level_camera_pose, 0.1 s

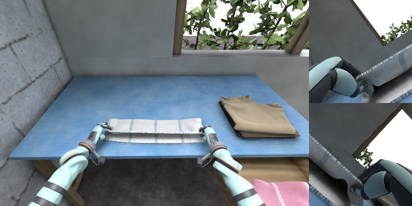R 218 537 449, -9 70 71, 0 -71 70, 0, tips 16 33 104, 17 44 105, 4 38 105. L -212 536 458, 34 66 67, 0 71 -70, 0, tips 13 -38 102, 18 -44 105, 7 -47 104. Base. Head 0 31. Camera 1378, 0 63 78, 100 0 0
R555634362491570571500429570000t500500500i500500500m500500500 L447634364534566567500571430000t500500500i500500500m500500500 B500500500 E500500

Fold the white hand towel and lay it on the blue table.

R554635361489569571500428570000t503539474i498475484m501487491 L447635363534566567500572430000t506469478i497525485m497512493
